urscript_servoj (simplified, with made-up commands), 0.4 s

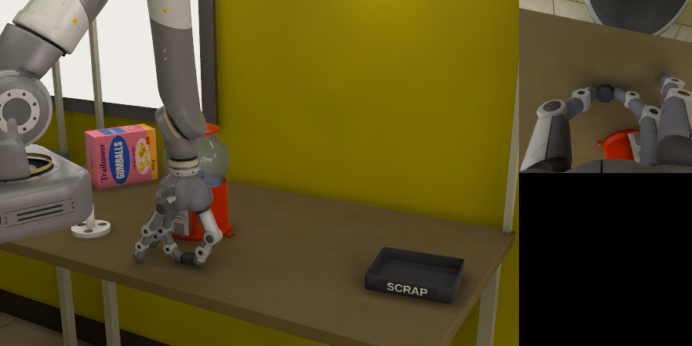R joints 2 35 11 137 -41 13 -77, 408 48 23, 0 -1 -100, -47 88 -1, 25, tips 0 -26 175, 30 101 174, 0 23 177, -30 106 172. Torso joints 728. Camera -275 -1084 591, 58 76 -29, 79 -61 -1
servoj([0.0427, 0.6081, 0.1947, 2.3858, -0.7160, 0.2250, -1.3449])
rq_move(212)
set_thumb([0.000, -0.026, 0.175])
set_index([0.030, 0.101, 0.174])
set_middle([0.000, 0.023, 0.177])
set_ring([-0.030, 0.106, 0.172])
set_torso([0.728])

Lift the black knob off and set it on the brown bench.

servoj([0.0615, 0.6140, 0.2104, 2.3800, -0.7138, 0.2364, -1.3598])
rq_move(202)
set_thumb([0.000, -0.030, 0.175])
set_middle([0.000, 0.026, 0.178])
set_ring([-0.030, 0.107, 0.172])
